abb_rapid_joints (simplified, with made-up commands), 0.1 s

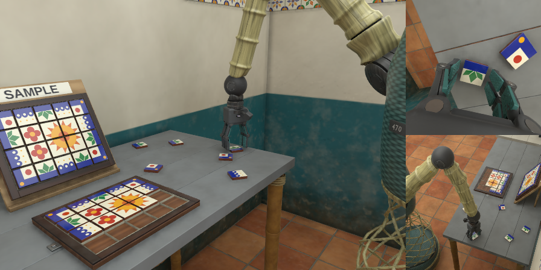R joints 146 19 -27 128 2 -15 40, 497 -490 28, 0 0 -100, 96 27 0, 64. Torso joints 620. Base. Camera 722 671 410, -8 -96 -28, -100 9 -1
MoveAbsJ [146.3,18.7,-26.6,127.5,2.2,-14.7,40.3], v10, fine, tool0;
g_MoveTo 64.4;
Set_torso [620.4];
Set_base [0.0,0.0,0.0];

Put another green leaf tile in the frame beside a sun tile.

MoveAbsJ [145.6,19.0,-26.3,127.4,2.3,-14.0,40.3], v50, fine, tool0;
